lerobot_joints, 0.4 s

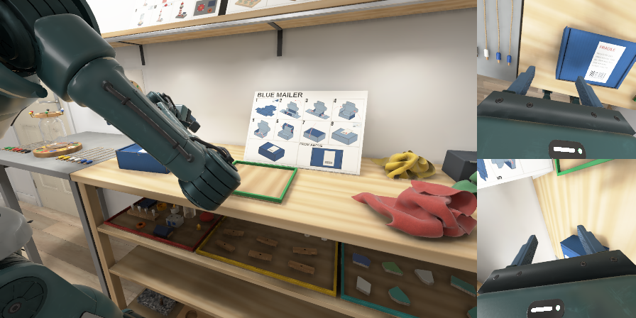R joints 17 40 -38 132 1 -78 143, 472 -188 141, 83 1 -56, -56 0 -83, 78. L joints 105 34 -111 98 96 -73 61, 489 143 174, 9 0 -100, -1 -100 0, 80. Torso joints 434. Base. Camera -182 -588 321, 89 32 -34, 33 -94 -3
{"right_j1.pos": 16.5, "right_j2.pos": 40.3, "right_j3.pos": -37.9, "right_j4.pos": 131.8, "right_j5.pos": 0.7, "right_j6.pos": -77.8, "right_j7.pos": 143.1, "right_grip.pos": 71, "left_j1.pos": 104.9, "left_j2.pos": 34.3, "left_j3.pos": -111.2, "left_j4.pos": 98.4, "left_j5.pos": 96.0, "left_j6.pos": -73.3, "left_j7.pos": 60.9, "left_grip.pos": 73, "t1.pos": 434.4, "forward.pos": 0.0, "left.pos": 0.0, "turn_left.pos": 0.0}

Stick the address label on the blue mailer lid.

{"right_j1.pos": 24.2, "right_j2.pos": 46.2, "right_j3.pos": -30.2, "right_j4.pos": 123.5, "right_j5.pos": 19.6, "right_j6.pos": -74.4, "right_j7.pos": 135.8, "right_grip.pos": 82, "left_j1.pos": 107.0, "left_j2.pos": 41.0, "left_j3.pos": -111.5, "left_j4.pos": 97.9, "left_j5.pos": 97.3, "left_j6.pos": -75.7, "left_j7.pos": 53.5, "left_grip.pos": 81, "t1.pos": 434.2, "forward.pos": 0.0, "left.pos": -0.3, "turn_left.pos": 0.0}
